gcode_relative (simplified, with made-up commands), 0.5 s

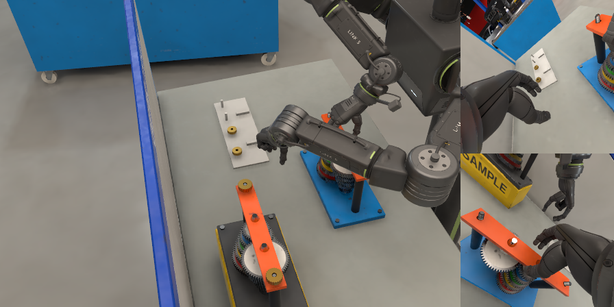R 339 113 173, 0 1 -100, 100 0 0, 44, tips 12 11 105, 20 68 105, 5 68 105, -8 35 48, -18 35 44. L 518 118 169, -1 0 -100, -20 98 0, 40, tips 13 -13 105, 20 -66 105, 5 -66 106, -8 -34 56, -18 -33 50. Base. Camera 756 980 1047, -10 -71 -70, -97 21 -8

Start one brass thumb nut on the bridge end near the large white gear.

T1 G91 G1 X25.6 Y-81.9 Z17.1 A-0.4 B0.2 C19.6 S48.5
T1 M100 (thumb) 0.9 0.5 0.0
T1 M100 (index) 0.0 -1.5 0.0
T1 M100 (middle) 0.0 -1.5 0.0
T1 M100 (ring) 0.1 0.5 3.4
T1 M100 (little) 0.5 -2.1 5.1
T2 G91 G1 X38.3 Y-101.9 Z-59.0 A0.2 B0.1 C-3.4 S41.0
